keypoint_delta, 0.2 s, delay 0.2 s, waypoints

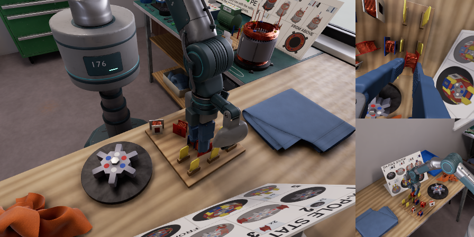R 82 462 354, 6 99 -11, 46 -12 -88, 25. Camera 1358, 2 71 70, 100 -3 0

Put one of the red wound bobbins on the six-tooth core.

R471452501500499492512501518
